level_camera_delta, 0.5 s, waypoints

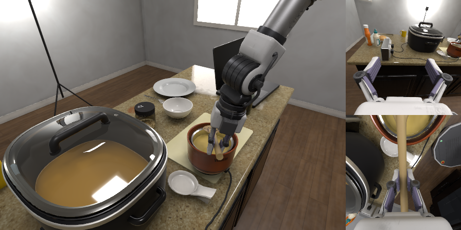R 111 380 403, -16 99 3, 97 16 -17, 13. L 95 314 -245, -73 7 68, 68 -7 73, 96. Camera 587, 0 55 83, 100 1 0

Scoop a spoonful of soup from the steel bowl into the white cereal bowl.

R497516505496509503487 L500500501500500500500
